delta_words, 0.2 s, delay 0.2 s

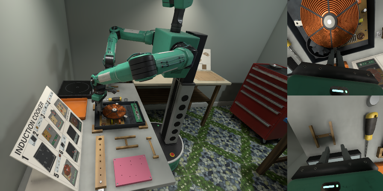R -217 585 1132, 0 100 0, 25 0 -97, 38. L -212 595 796, 0 100 0, -23 0 -97, 7. Base. Camera 661, 6 50 86, 99 -12 0

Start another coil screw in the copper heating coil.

R right 0 tipaway 0 L down 1 tipaway 0 open 11 B500500500
